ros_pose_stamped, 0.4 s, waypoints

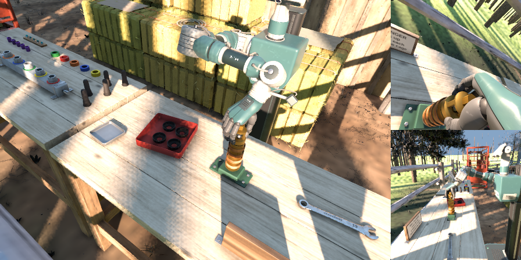R 521 98 182, 0 1 -100, 91 -41 -1, 41, tips 15 19 125, 21 75 126, 4 74 125, -12 69 122, -28 71 109. Base. Camera 1125 300 731, -65 -40 -65, -56 83 5
pose: {position: {x: 0.5213, y: 0.0982, z: 0.1825}, orientation: {x: -0.839, y: -0.545, z: -0.001, w: 0.004}}
gripper: {position: 0.0406}
thumb: {thumb_x: 0.0145, thumb_y: 0.0191, thumb_z: 0.1245}
index: {index_x: 0.0210, index_y: 0.0749, index_z: 0.1256}
middle: {middle_x: 0.0035, middle_y: 0.0744, middle_z: 0.1253}
ring: {ring_x: -0.0121, ring_y: 0.0685, ring_z: 0.1216}
little: {little_x: -0.0278, little_y: 0.0714, little_z: 0.1093}
base: {forward: 0.0000, left: 0.0000, turn_left: 0.000}

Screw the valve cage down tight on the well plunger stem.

pose: {position: {x: 0.5228, y: 0.0978, z: 0.1813}, orientation: {x: -0.995, y: -0.102, z: 0.005, w: 0.002}}
gripper: {position: 0.0257}
thumb: {thumb_x: 0.0169, thumb_y: 0.0366, thumb_z: 0.1212}
index: {index_x: 0.0204, index_y: 0.0656, index_z: 0.1241}
middle: {middle_x: 0.0041, middle_y: 0.0695, middle_z: 0.1240}
ring: {ring_x: -0.0121, ring_y: 0.0684, ring_z: 0.1217}
little: {little_x: -0.0276, little_y: 0.0719, little_z: 0.1093}
